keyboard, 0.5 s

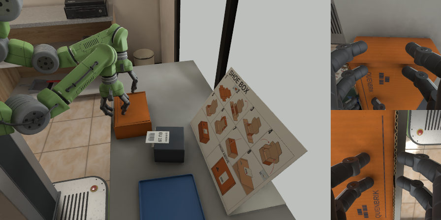R -222 575 708, 0 100 0, -98 0 -18, 33, tips 18 -27 145, 18 22 144, -18 22 145, -18 -25 144. L -204 573 866, 5 97 -24, 98 0 18, 48, tips 18 32 147, 18 -32 147, -18 -33 147, -18 31 147. Base. Camera 658, -1 63 78, 100 2 0

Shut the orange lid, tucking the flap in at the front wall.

R> z24 thumb 0 -13 1 index 0 12 2 middle 0 12 2 ring 0 -15 2
